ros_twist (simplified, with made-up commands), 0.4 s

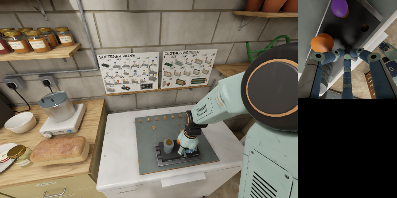R 343 -39 89, 0 0 -100, -100 -7 0, 15, tips 0 -16 146, 13 8 147, -14 8 146. Base. Camera 56 197 704, 77 -12 -63, -15 -99 0

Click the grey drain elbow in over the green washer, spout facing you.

twist: {linear: {x: 0.037, y: -0.035, z: 0.086}, angular: {x: 0.00, y: 0.00, z: 0.00}}
gripper: {position: 0.023}
thumb: {thumb_x: 0.000, thumb_y: -0.007, thumb_z: 0.001}
index: {index_x: 0.012, index_y: 0.007, index_z: 0.001}
middle: {middle_x: -0.008, middle_y: 0.005, middle_z: 0.001}
cmd_vel: {linear: {x: 0.000, y: 0.000}, angular: {z: 0.000}}
